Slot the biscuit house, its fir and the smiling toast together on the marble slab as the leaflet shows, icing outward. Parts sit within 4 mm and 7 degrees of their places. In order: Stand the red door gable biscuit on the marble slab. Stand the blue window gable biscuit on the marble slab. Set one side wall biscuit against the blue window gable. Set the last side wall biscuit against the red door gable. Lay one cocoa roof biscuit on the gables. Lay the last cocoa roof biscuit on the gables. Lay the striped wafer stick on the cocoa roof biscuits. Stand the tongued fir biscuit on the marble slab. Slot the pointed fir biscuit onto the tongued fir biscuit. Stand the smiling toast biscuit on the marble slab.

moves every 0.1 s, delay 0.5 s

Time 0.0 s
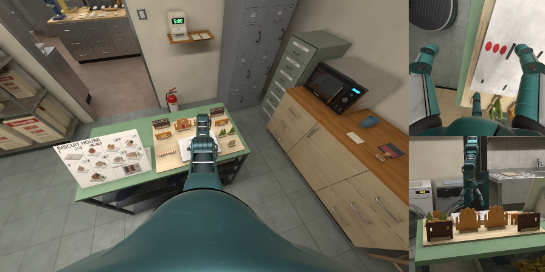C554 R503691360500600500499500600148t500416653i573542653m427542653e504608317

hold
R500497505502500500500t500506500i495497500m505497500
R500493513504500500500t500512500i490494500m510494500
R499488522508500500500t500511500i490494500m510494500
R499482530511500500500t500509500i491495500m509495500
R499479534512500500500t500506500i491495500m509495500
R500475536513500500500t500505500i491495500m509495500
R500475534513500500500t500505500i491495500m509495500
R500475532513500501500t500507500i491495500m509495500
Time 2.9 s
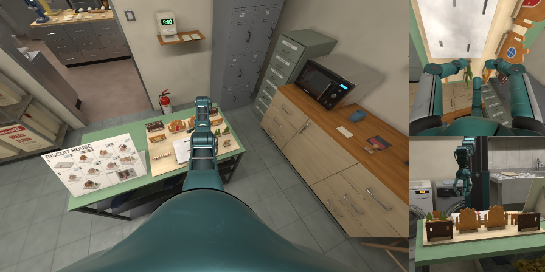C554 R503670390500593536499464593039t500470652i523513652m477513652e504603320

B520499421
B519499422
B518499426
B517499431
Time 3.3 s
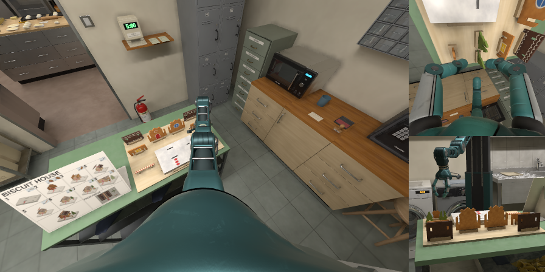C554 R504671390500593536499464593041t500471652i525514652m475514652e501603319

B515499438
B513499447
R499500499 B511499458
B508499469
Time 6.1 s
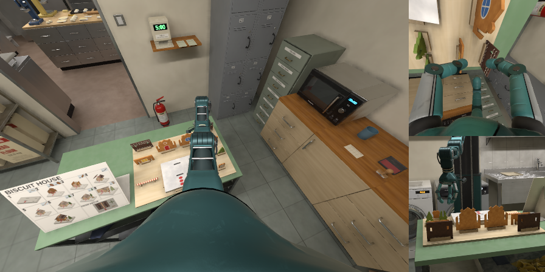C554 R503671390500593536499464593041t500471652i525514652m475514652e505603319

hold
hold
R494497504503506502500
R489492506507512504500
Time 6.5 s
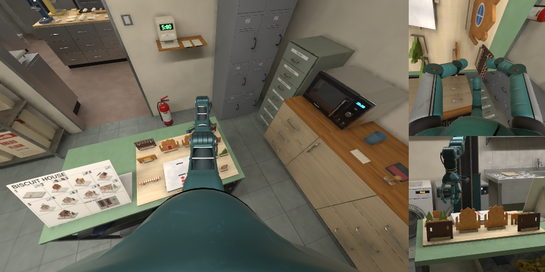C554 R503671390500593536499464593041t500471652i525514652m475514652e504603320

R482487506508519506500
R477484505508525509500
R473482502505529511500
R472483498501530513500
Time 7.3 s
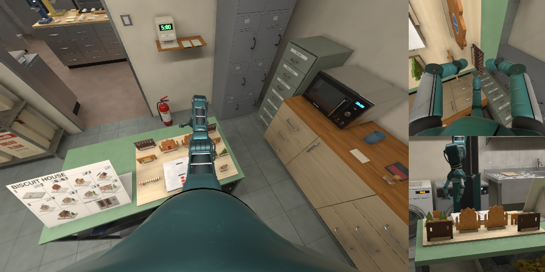C554 R495665393504588547533455583041t500471652i525514652m475514652e501610316

R472483490486526516500
R472483492485526517500
R473484493483525517500
R474484494482523517500
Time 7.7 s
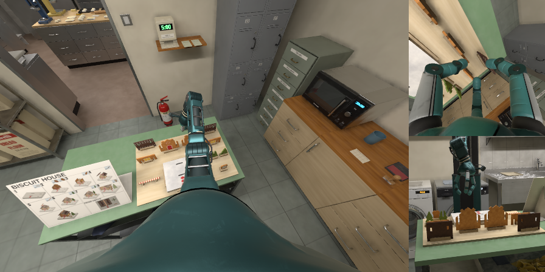C554 R481656389504593537577474558041t500471652i525514652m475514652e498612314

R474482496481522517500
R474482496480521517500
R476483497480518517500
R479485497481515516500
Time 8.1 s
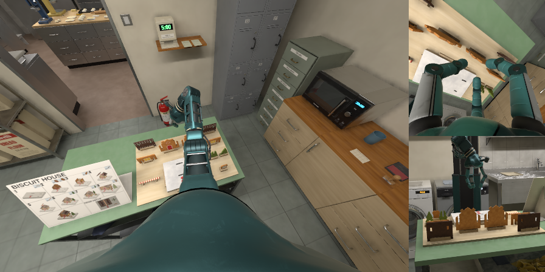C554 R469650385491598516596504527041t500471652i525514652m475514652e497608316

R484489498484511513500
R489493499489507509500
R494496499494503505500
hold
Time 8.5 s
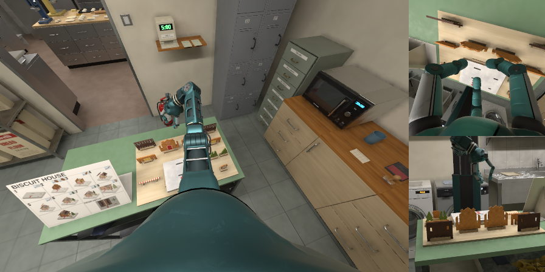C554 R458643383471596496596528495041t500471652i525514652m475514652e497604319

hold
hold
hold
R500501500
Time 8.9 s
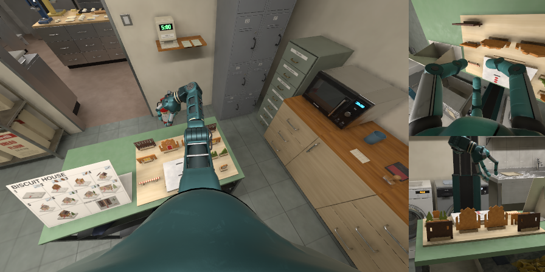C554 R451638382454587482588541475041t500471652i525514652m475514652e498599322

R500504500e500505499
R500509500e500511499
R500516500e500517499
R500522500e500521499
R500527500e500523499
R500527500e500523499
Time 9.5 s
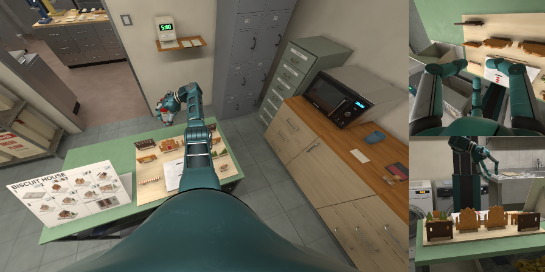C554 R451638382454587481587541475041t500471652i525514652m475514652e498599322

R500524501e500522500
R500523500e500523500
R500523500e500523499
R500522500e500523499
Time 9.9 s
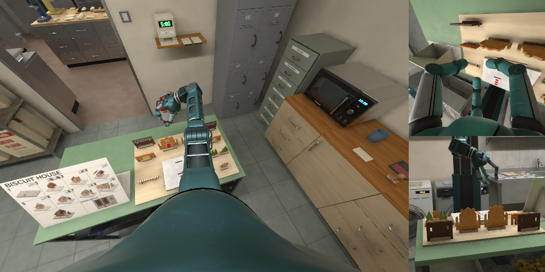C554 R451639381454587481587541475041t500471652i525514652m475514652e498598322

R500522500e500523500
R500521500e500523500
R500523500e500523500
R500522500e500523500
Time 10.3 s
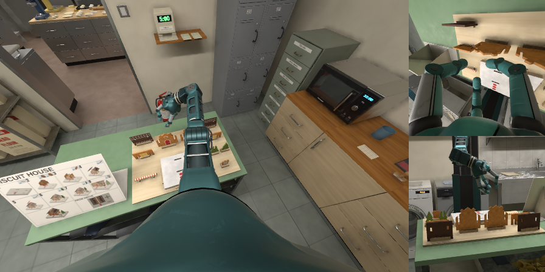C554 R451640381454587481587541475041t500471652i525514652m475514652e498599322

R500520500e500523500
R500515500e500522500
R500509500
hold
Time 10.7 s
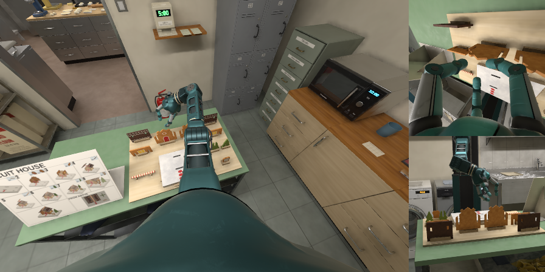C554 R451639381454587481587541475041t500471652i525514652m475514652e498599322

hold
hold
hold
hold
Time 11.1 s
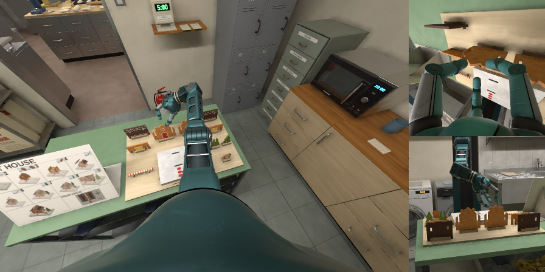C554 R451638381454587481587541475041t500471652i525514652m475514652e498598322

R496510499
R492519498
R488524496
R487525495
R489521495
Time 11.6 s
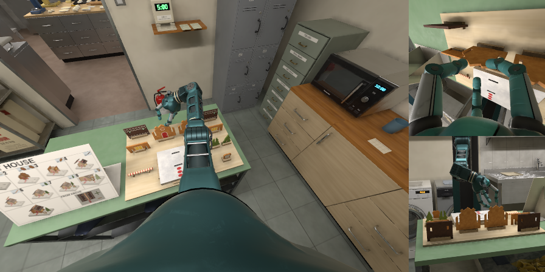C554 R451638382454587481587541475041t500471652i525514652m475514652e498599322

R492516497
R496508499
hold
R500500500
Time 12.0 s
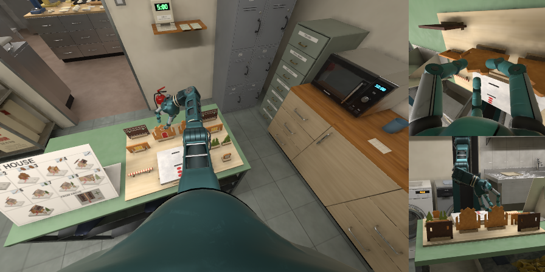C554 R448644381454587481587541475041t500471652i525514652m475514652e497600321

Rt500504500i496498500m504498500
hold
Rt500505500i496498500m504498500
Rt500504500i496498500m504498500
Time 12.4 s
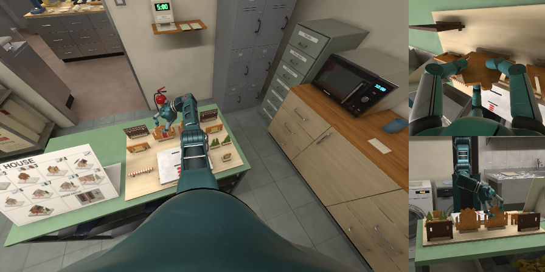C554 R444651379454587481587541475041t500471652i525514652m475514652e495601321

Rt500504500i496498500m504498500
Rt500504500i496498500m504498500
Rt500504500i496498500m504498500
Rt500504500i496498500m504498500
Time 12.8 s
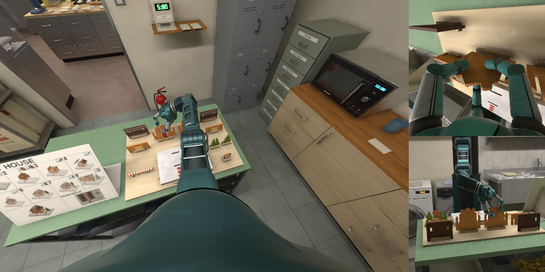C554 R444651379454587481587541475035t500474652i522513652m478513652e495601320

Rt500504500i496498500m504498500
Rt500504500i496498500m504498500
Rt500504500i496497500m504498500
Rt500504500i496497500m504497500
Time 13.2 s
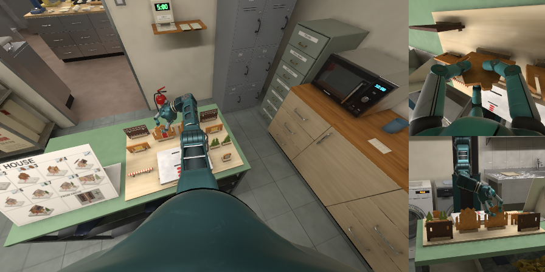C554 R444651379454587481587541475025t500479652i518510652m482510652e495601320

Rt500505500i495497500m501500500
Rt500505500i500500499
Rt500505500
Rt500506500
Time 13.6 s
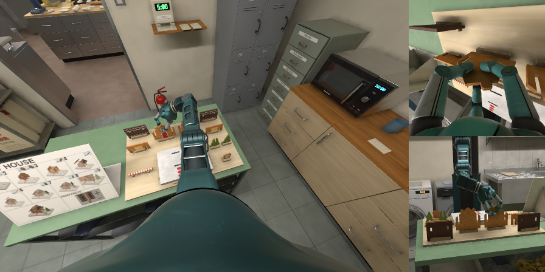C554 R444651379454587481587541475015t500484652i514508653m486508653e495601320

Rt500506499i501500500
Rt500503498i497498499m506496497
Rt500505496i492496496m511494494
Rt500507495i489494494m515492492
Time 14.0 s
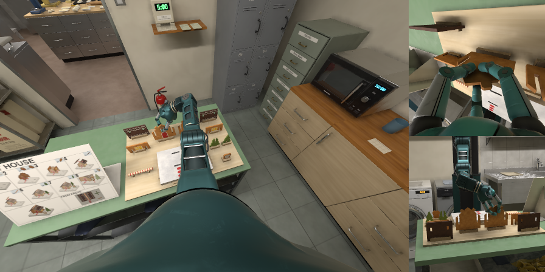C554 R444651379454587481587541475009t500489653i510506653m486508653e495601320

hold
Ri494496497
Rm513493493
hold
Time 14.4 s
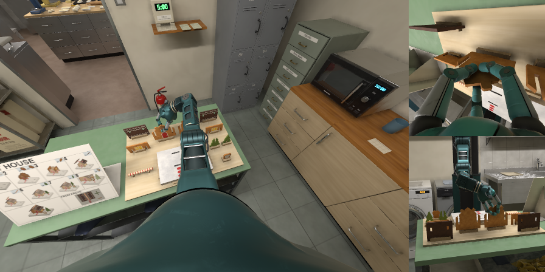C554 R444651379454587481587541475008t500492653i511506652m486508653e495601320

hold
R500493500
R500486500
R500484500
R500486499
R500491499
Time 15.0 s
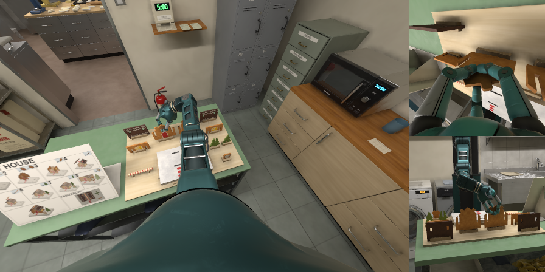C554 R444651379454587481587541475004t500493652i507504650m487508653e495601320

hold
hold
hold
R504493494
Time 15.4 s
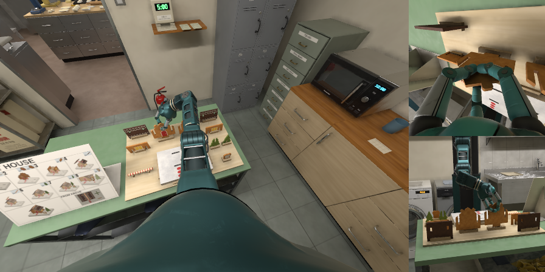C554 R444647379454587481587541475004t500493652i507504650m487508653e495602320

R508486485
R515483473499500500500t499506497i494498497m512491493
R520482464t499506497i494498497m512491493
R523484457499500499500t499506497i494498497m512491493
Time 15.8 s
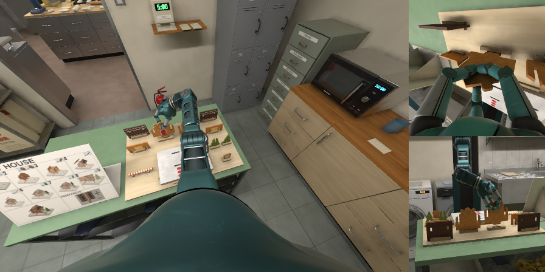C554 R444645379454587481587541475004t500493652i507504650m487508653e495602320

R524488454t499506497i494498497m512491493
R525492453498500499500t499506497i494498497m512491493
R524496452498500499500t499506497i494498497m512491493
R524501452498500499500t499506497i494498497m512491493
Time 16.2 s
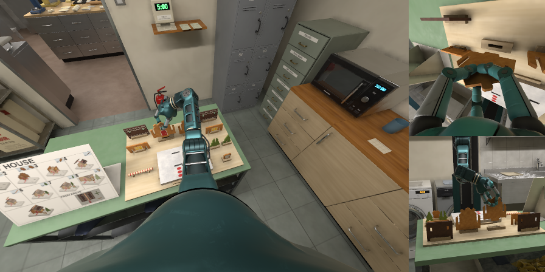C554 R448640373454587481587541475004t500493652i507504650m487507653e497610315

R524505454498500499500t499506497i494498497m512491493
R520511461498500499500t499506497i494498497m512491493
R515516470t499506496i494499497m512491492
R508518484t499506496i494499497m512490492
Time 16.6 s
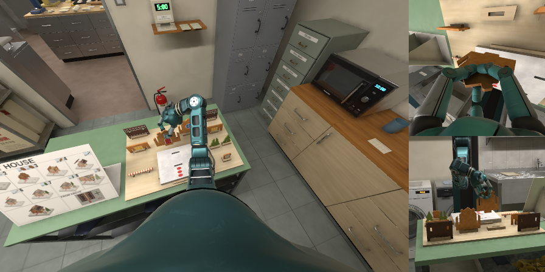C554 R458635354455587481588540474004t500493652i507504650m487507653e502624303

R503517495499499499500t499506497i494499498m512490493
R500511500t499506497i494499497m512490493
Rt499506497i494499497m512490493
R500500500t499506497i494499497m512490493
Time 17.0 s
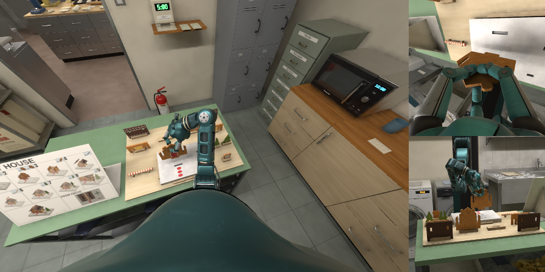C554 R467637335456588481588538472004t500493652i507504650m487507653e506634289

Rt499506497i495499498m512490493
Rt499506497i495499498m512490493
Rt499506497i495499498m512490493
Rt499506497i495499498m512490493
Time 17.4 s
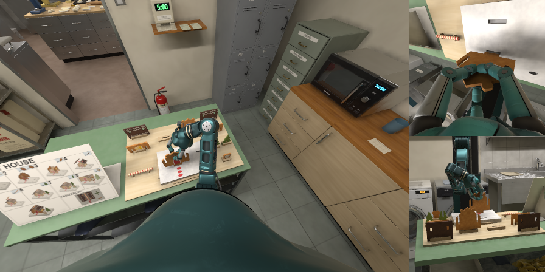C554 R469643330457588480589537473004t500492652i507504650m487507653e507637283

Rt499506497i495499498m512490493
Rt499506497i494499498m512490493
Rt499506497i494499498m512490493
Rt499506497i494499497m512490492
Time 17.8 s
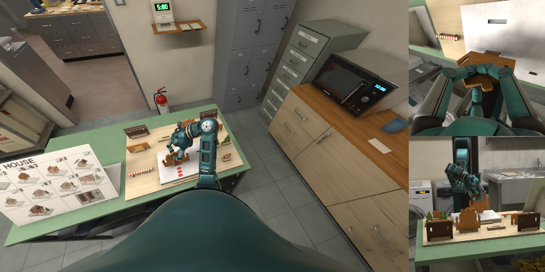C554 R469643330457588480589537473004t500492652i508504650m487507653e507637284

R500501500t499506497i494499497m512489492
R500502500t499506497i495500497m512489492
R500503501t499506497i495500498m512489493
R501504501t499506497i495500498m512489493
R501504500t499506497i494500498m512489492
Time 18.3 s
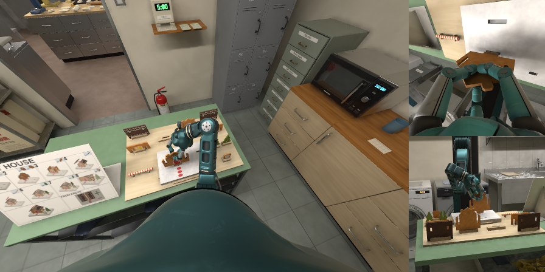C554 R469643330457588480589537473004t500492652i507504651m487507653e507637284

R500504500t499506497i494500498m512489492
R500503500t499506497i494500498m512489492
R500502500t499506497i494500498m512489492
R500503500t499506497i495500498m512489492
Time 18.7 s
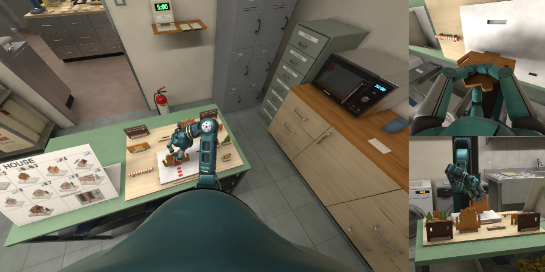C554 R469644331457588479589537473004t500492652i508504650m487507653e507637283

R500504500t499506497i495500498m512489492
R500504500t499506497i495500498m512489492
R500500500t499506497i495500498m512489492
Rt499506497i495500498m512488492
Rt499506497i495500498m512488492
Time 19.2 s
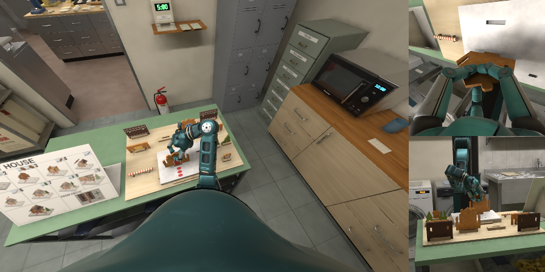C554 R470646331457588480589537473004t500492652i507504651m487507653e507638283

Rt499506497i495500498m511488492
Rt499506497i495500498m511488492
Rt499506497i495500498m511488492
R499499500t499506497i495500498m511488492
R499496500t499506497i495500498m511488492
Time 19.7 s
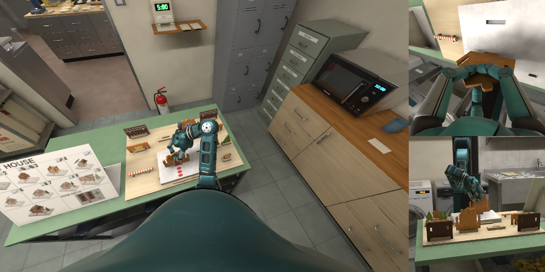C554 R470646331457588480589537473004t500492652i507504650m487507652e507638283

R500494500t499506497i495500498m511488492
R500494500t499506497i494500498m511488492
R500496500t499506497i494501498m511488492
R500500500t499506497i494501498m511488492
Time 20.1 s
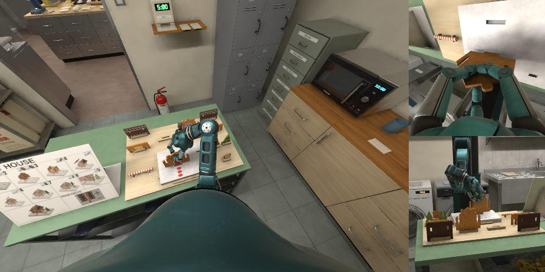C554 R470646331457588480589537473004t500493652i507504650m487507652e507638283

R500502500t499506497i494501498m511488493
R500502500t499506497i494501497m511488492
R500501500t499506497i494501497m511488492
Rt499506497i494501498m511488492
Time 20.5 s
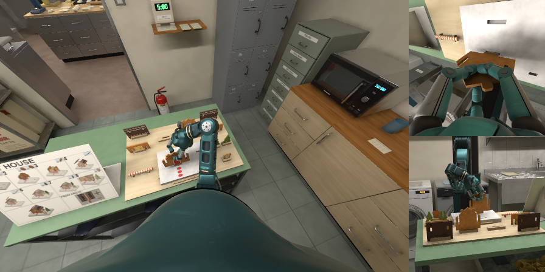C554 R469644331457588480589537473004t500493652i508504651m487507652e507637284

Rt499506497i494501498m511488492
Rt499506497i494501498m511488492
Rt499506497i494501498m511488492
Rt499506497i494501498m511488492
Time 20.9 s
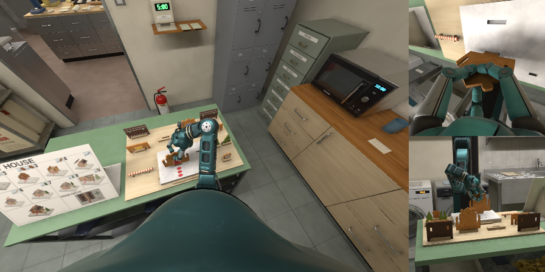C554 R469644331457588480589537473004t500493652i508504650m487507653e507637283

Rt499506497i494501498m511488492
Rt499506497i494501498m511488492
Rt499506497i494501498m511488492
Rt499506497i494501498m511488492
R500501500t499506497i494501498m511488492
R501502500t499506497i494501498m511488492
R501504499t499506497i494501498m511488492
R500504499t499506497i494501498m511488492
R500503500t499506497i494501498m511488492
R500502500t499506497i494501497m511488492
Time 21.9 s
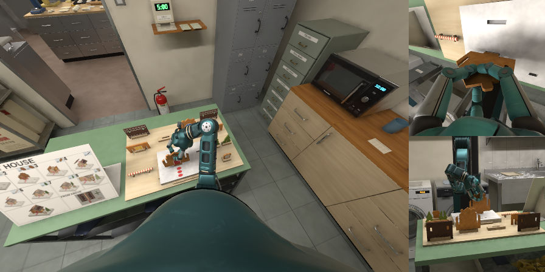C554 R469644331457588480589537473004t500493652i508504650m487507652e507637283

R500502500t499506497i494501497m511488492
R500502500t499506497i494501498m511488492
R500502500t499506497i494501498m511488492
R500503500t499506497i494501498m511488492
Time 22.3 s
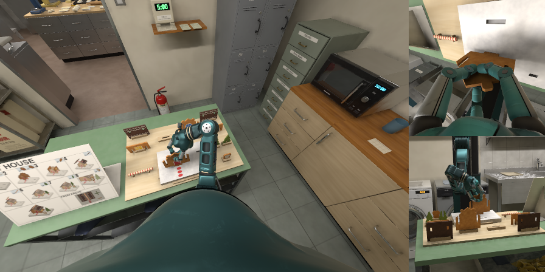C554 R470646330457588480589537473004t500493652i508504650m487507652e507638282

R500504500t499506497i494501498m511488492
R500504500t499506497i494501498m511488492
R500504500t499506497i494501498m511488492
R500503500t499506497i494502498m511488492
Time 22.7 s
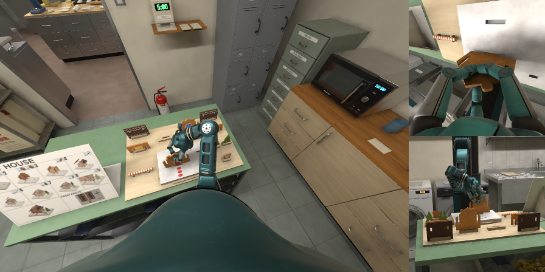C554 R470647330457588480589537473004t500493652i508504650m487507652e506638282

Rt499506497i494502498m511488492
Rt499506497i494502498m511488492
Rt499506497i493502498m511488492
Rt499506497i493502498m511488492
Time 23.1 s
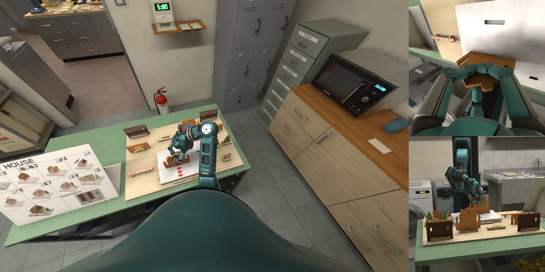C554 R470649330457588480589537473004t500493652i508504650m487507652e506638281

R500501500t500503499i497501499m506494497
Rt500501500i501500500m501500500
Rt500499500m499500500
Rt500498500i502501500m499501500
Rt500497500i502501500m499501499
Rt500497500i503502500m498501499
Rt500489500i508505501m493504499
Ri508505501m494503500
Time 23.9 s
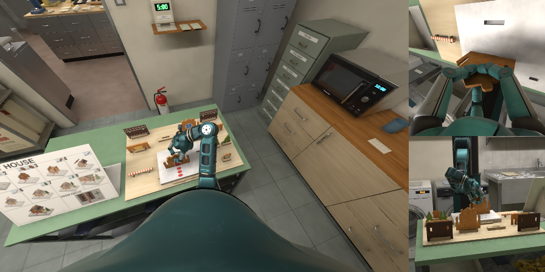C554 R470649331457588480589537473005t500492652i508505650m486508653e506638281

Ri506503501m497501500
Rt500497500i503502501m501499500
R502495501
R506487503
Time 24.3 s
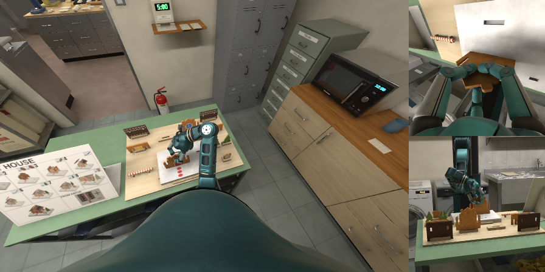C554 R470649330457588480589537473011t500489652i511506650m484509652e506638281

R510481505
R511478505
R509478508501500500500
R505479513502502498500
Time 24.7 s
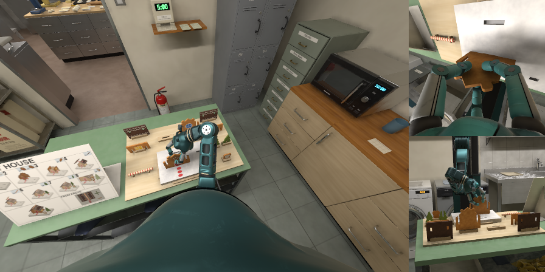C554 R470649330457588479589537473026t500479652i518510652m480511652e507638281

R497484523504503493500t500495500i505503500m496502500
R487493536508503484500
R480501546511503477500
R479506550512503472500
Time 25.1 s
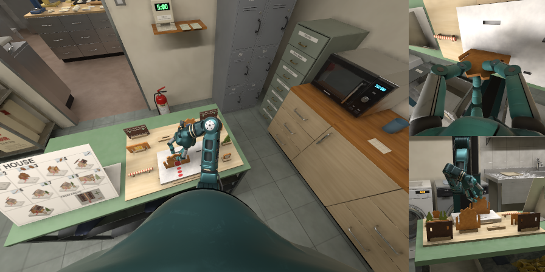C554 R473642332457588480589537473026t500479652i518510652m481511652e508636285

R482507547512502468500
R486507540510500466500
R488507535508499466500
R490507532507498465500
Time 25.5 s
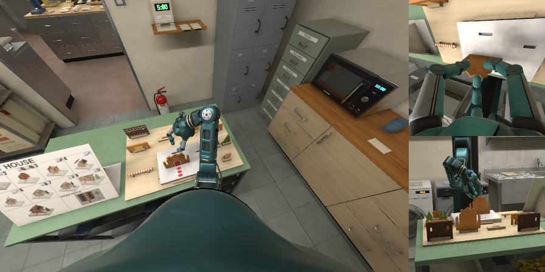C554 R472636342467593487592529472032t500475652i521512652m479512652e506630295

R490506531507498466500
R490504531508498467500
R491503530509497470500
R492503526508496475500
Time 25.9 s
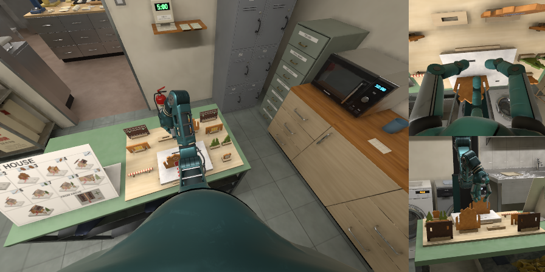C554 R467639362510599501595491471036t500474652i523513652m477513652e490620305

R495504522507497481500
R502507515505498489500
R509510509
R509509504
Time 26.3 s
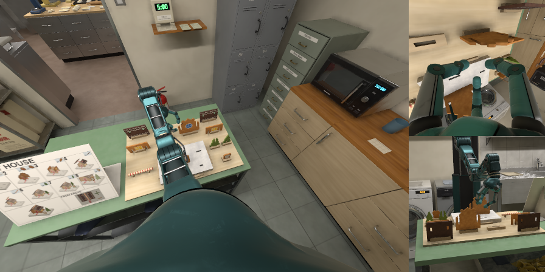C554 R464641376556582509580449470036t500474652i523513652m477513652e473608310

R504504501501499500500
hold
hold
hold
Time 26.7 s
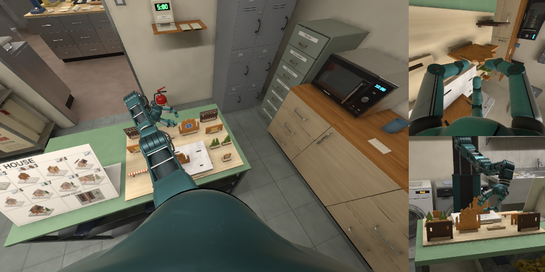C554 R464643386577561518564430467036t500474652i523513652m477513652e465596313

hold
R507506502
R514511504
R519515505499500500500
